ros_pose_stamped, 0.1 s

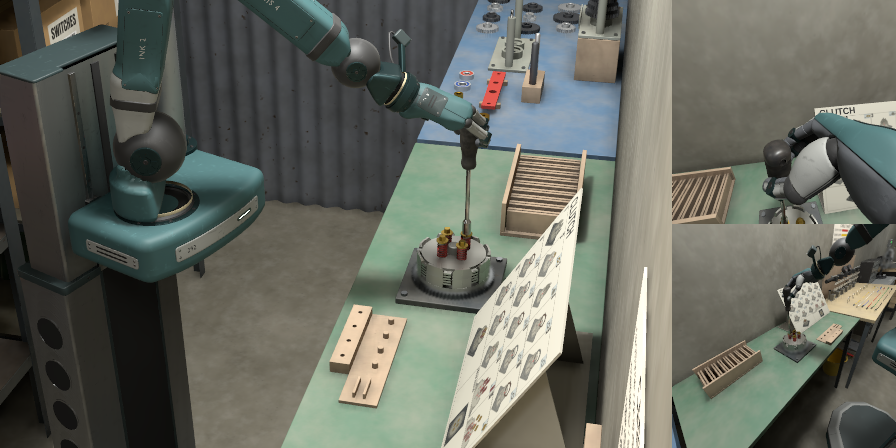R 455 330 285, 7 68 -73, 99 -11 0, 28, tips 16 23 124, 24 64 126, 6 68 125. Base. Camera 1182 -1097 1041, -50 71 -50, 83 56 -2
pose: {position: {x: 0.4548, y: 0.3303, z: 0.2847}, orientation: {x: -0.693, y: -0.621, z: -0.273, w: 0.244}}
gripper: {position: 0.0279}
thumb: {thumb_x: 0.0159, thumb_y: 0.0229, thumb_z: 0.1243}
index: {index_x: 0.0244, index_y: 0.0638, index_z: 0.1261}
middle: {middle_x: 0.0062, middle_y: 0.0679, middle_z: 0.1254}
base: {forward: 0.0000, left: 0.0000, turn_left: 0.000}

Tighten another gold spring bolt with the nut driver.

pose: {position: {x: 0.4542, y: 0.3312, z: 0.2868}, orientation: {x: -0.687, y: -0.648, z: -0.241, w: 0.223}}
gripper: {position: 0.0323}
thumb: {thumb_x: 0.0159, thumb_y: 0.0199, thumb_z: 0.1242}
index: {index_x: 0.0244, index_y: 0.0672, index_z: 0.1260}
middle: {middle_x: 0.0062, middle_y: 0.0708, middle_z: 0.1253}
base: {forward: 0.0000, left: 0.0001, turn_left: 0.000}
